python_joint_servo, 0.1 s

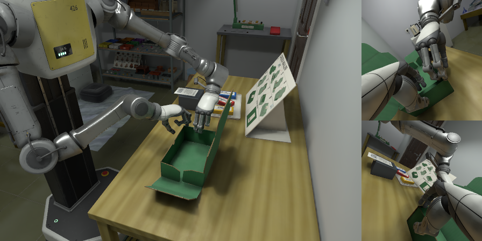R joints 19 14 -55 111 12 -51 16, 501 118 842, 19 31 -93, 55 75 36, 47, tips 13 19 134, 25 82 135, 6 82 136, -11 44 71. L joints 37 46 -45 100 89 -60 -45, 585 147 840, -1 -13 -99, -7 99 -12, 25, tips 15 -29 134, 25 -71 135, 7 -69 134, -11 -43 66. Torso joints 768. Base. Camera 875 -633 1403, -37 76 -54, 90 44 0
right.servo_j([0.331, 0.246, -0.960, 1.940, 0.209, -0.887, 0.281])
right.gripper.move(0.047)
right.move_thumb(0.013, 0.019, 0.134)
right.move_index(0.025, 0.082, 0.135)
right.move_middle(0.006, 0.082, 0.136)
right.move_ring(-0.011, 0.044, 0.071)
left.servo_j([0.648, 0.801, -0.779, 1.748, 1.548, -1.056, -0.778])
left.gripper.move(0.025)
left.move_thumb(0.015, -0.029, 0.134)
left.move_index(0.025, -0.071, 0.135)
left.move_middle(0.007, -0.069, 0.134)
left.move_ring(-0.011, -0.043, 0.066)
torso.move(0.768)
base.move(0.000, 0.000, 0.000)

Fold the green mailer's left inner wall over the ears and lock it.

right.servo_j([0.336, 0.242, -0.964, 1.921, 0.218, -0.898, 0.283])
right.gripper.move(0.046)
right.move_thumb(0.014, 0.019, 0.134)
right.move_index(0.026, 0.082, 0.135)
right.move_middle(0.006, 0.080, 0.137)
left.servo_j([0.654, 0.807, -0.786, 1.767, 1.513, -1.050, -0.752])
left.gripper.move(0.024)
left.move_thumb(0.015, -0.030, 0.134)
left.move_index(0.025, -0.070, 0.136)
left.move_middle(0.007, -0.070, 0.135)
left.move_ring(-0.011, -0.043, 0.071)
